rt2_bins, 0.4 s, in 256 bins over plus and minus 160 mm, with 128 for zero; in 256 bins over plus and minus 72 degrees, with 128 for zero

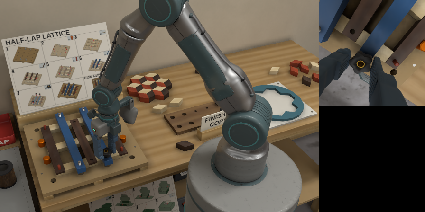R 345 315 99, 0 0 -100, 33 -94 0, 39. Base. Camera -655 604 1077, 72 -34 -60, -41 -91 2

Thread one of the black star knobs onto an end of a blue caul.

0 116 129 128 128 128 55 171 128 128 128
